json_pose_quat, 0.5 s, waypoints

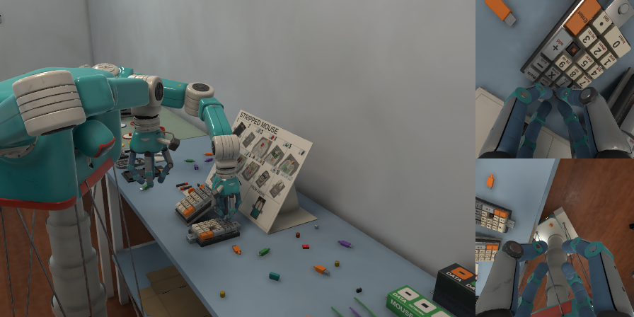R 336 -185 262, 1 -1 -100, -97 -24 -1, 29, tips 0 -21 123, 22 0 123, 0 21 123, -21 0 123. L 483 47 53, 1 0 -100, -83 -56 0, 14, tips 0 13 123, 13 0 123, 0 -15 123, -14 0 123. Base. Camera 660 -1132 702, -11 92 -37, 99 12 1
{"right": {"position": [0.336, -0.185, 0.262], "rotation": [0.001, 0.787, -0.617, 0.005], "gripper": 0.029, "thumb": [0.000, -0.021, 0.123], "index": [0.022, 0.000, 0.123], "middle": [0.000, 0.021, 0.123], "ring": [-0.021, 0.000, 0.123]}, "left": {"position": [0.483, 0.047, 0.053], "rotation": [0.000, 0.883, -0.469, 0.004], "gripper": 0.014, "thumb": [0.000, 0.013, 0.123], "index": [0.013, 0.000, 0.123], "middle": [0.000, -0.015, 0.123], "ring": [-0.014, 0.000, 0.123]}, "base": [0.000, 0.000, 0.000]}

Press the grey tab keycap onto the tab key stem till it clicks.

{"right": {"index": [0.021, 0.000, 0.123], "middle": [0.000, 0.022, 0.123]}, "left": {"position": [0.483, 0.047, 0.044], "gripper": 0.000, "thumb": [0.000, -0.001, 0.117], "index": [-0.005, 0.000, 0.114], "middle": [0.000, 0.002, 0.115], "ring": [0.005, 0.000, 0.114]}}
